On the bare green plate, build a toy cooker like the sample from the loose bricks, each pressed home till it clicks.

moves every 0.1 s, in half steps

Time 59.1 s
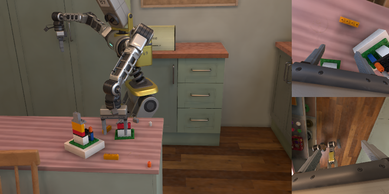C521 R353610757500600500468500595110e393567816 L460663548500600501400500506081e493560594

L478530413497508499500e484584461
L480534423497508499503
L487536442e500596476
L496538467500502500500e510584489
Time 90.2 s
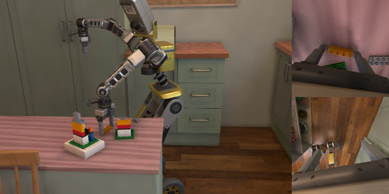C521 R388622770500600500468500595110e429580828 L443681597500600500543500590082e498579602

L500500500500500500460
L500500500500500500460
L500500500500500500460
L500500500500500500490
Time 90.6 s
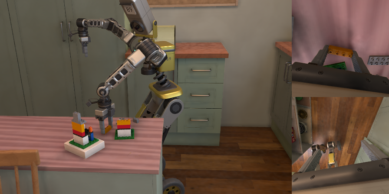C521 R388622770500600500468500595110e429580828 L443681597500600500543500590062e498579602

L500492500500502500490
L500480500500506500490
L500464500500514500500
L502450499500522500500
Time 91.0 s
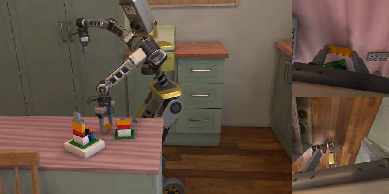C521 R388622770500600500468500595110e429580828 L443677597500600500548500588062e501578603

L503444497500530500500
L506444495500534500500
L508448494500534500500e530486504
L510454493500534500500
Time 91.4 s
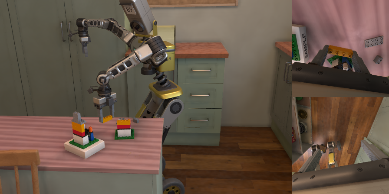C521 R388622770500600500468500595110e429579828 L444666596500600500565500576062e508575603

L514458491500534500500
L520462486500532500500
L527470481499532498500
L531480477499534498500
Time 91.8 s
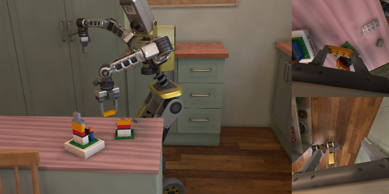C521 R388622770500600500468500595110e429579828 L449656593500600500584500554062e516576603

L535486475500534500500
L537490474500534500500
L538492474500534500500
L541492470499534498500e538516502
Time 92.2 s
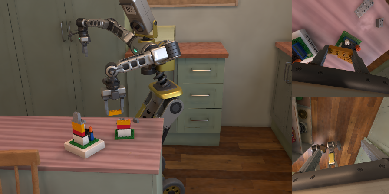C521 R388622770500600500468500595110e429580828 L457653588499600500595500530062e526582602

L543496469499532498500e536508506
L546504470500530500500e533498509
L536514477500526500500
L520522486500516500500
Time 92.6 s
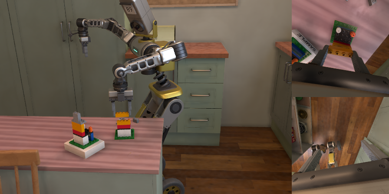C521 R388622770500600500468500595110e429579828 L466654581500600500600500507062e533583604

L506522495
L500510500500502500500
hold
L500500500
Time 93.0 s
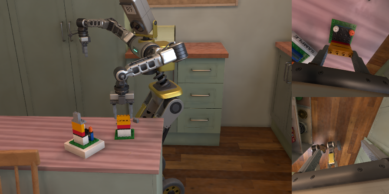C521 R388622770500600500468500595110e429579828 L467657581500600500600500504062e533583603

hold
hold
hold
L499500498
hold
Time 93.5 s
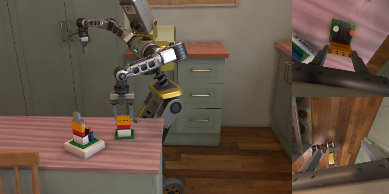C521 R388622770500600500468500595110e429579828 L467657581500600500600500504062e533583603

L500502500
hold
hold
L500504500
L500508500
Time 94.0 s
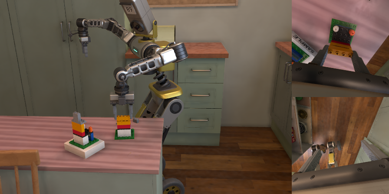C521 R388622770500600500468500595110e429579828 L467658581500600500600500504062e533584603

L500512500
L500518500
L500524500
L500526500
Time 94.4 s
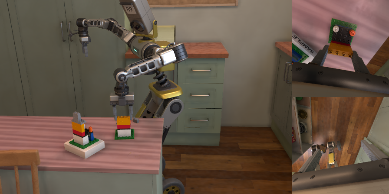C521 R388622770500600500468500595110e429579828 L467659581500600500600500504062e533585603

L500526500500500500500
hold
hold
L500514500
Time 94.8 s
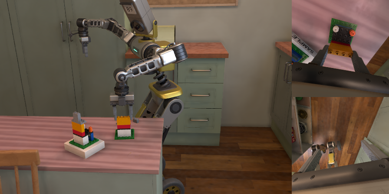C521 R389623770500600500468500595110e429579828 L467659581500600499600500504062e533585603

L500504500
L500502500
L500502500500500500510
L500502500500500500509
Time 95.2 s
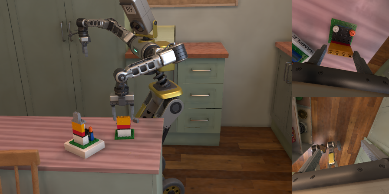C521 R388622770500600500468500595110e429579828 L467659581500600500600500504072e533585603

hold
hold
L500496500
L500482500
L499466503500498500500
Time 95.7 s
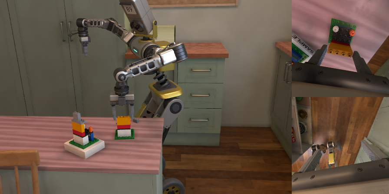C521 R388622770500600500468500595110e429579828 L467657581500600500600500504071e533584603

L498458514500488500500
L496462526500476500504
L494482540500468500500e501474511
L492504550500464500500e497478508
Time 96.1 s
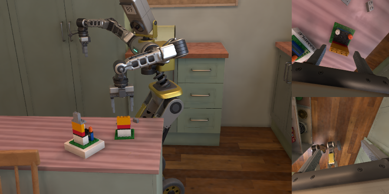C521 R388622770500600500468500595110e429579828 L466650585500600499599500517075e534579605

L492518550502462499500e497488503
L493522547502462499504e494492501
L494524545500462500500
L492524541500462500500
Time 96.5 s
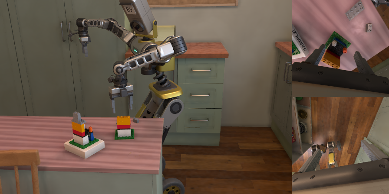C521 R388622770500600500468500595110e429579828 L465655597500600500588500548079e532577606

L494524540501464502500
L494524540501464502503
L494522540500462500500
L494522540500462500500
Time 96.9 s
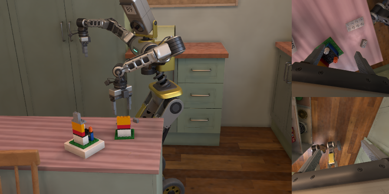C521 R388622770500600500468500595110e429579828 L463660606500600500571500570082e530577605

L494524540500462500500e480498496
L494524540500462500500e476498496
L493526543500462500500e473502495
L493530543500462500500e470506492
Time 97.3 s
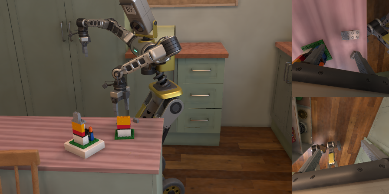C521 R388622770500600500468500595110e429580828 L462665615500600500548500588082e524577604

L493536543500462500500e465510490
L492540541501464502500e461508492
L495540528501474502500
L498532514500486500500
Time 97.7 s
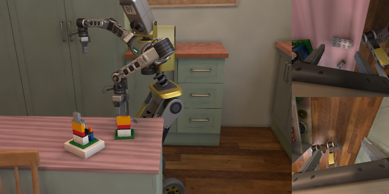C521 R388622770500600500468500595110e429579828 L460674623500600500524500597082e516578602

L500518504502494499500
L500506500
hold
hold
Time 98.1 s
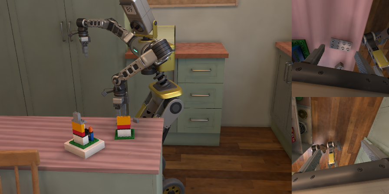C521 R388622770500600500468500595110e429579828 L460676624501600500522500598082e514579601

L500514500
L502526499
L502530499
L500524500
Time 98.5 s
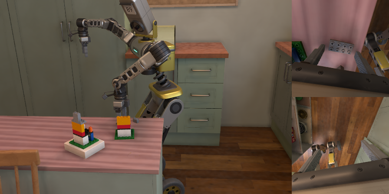C521 R388622770500600500468500595110e429579828 L461681624501600500522500598082e512581601

L500514500
hold
hold
hold
L500500500500500500460
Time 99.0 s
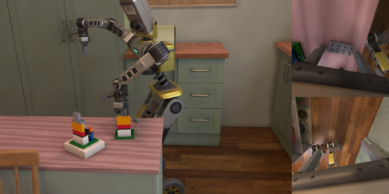C521 R388622770500600500468500595110e429579828 L461683624500600500522500598082e511582600

L500500500498500501460
L500500500498500501460
L500500500500500500490
L500492500500502500490
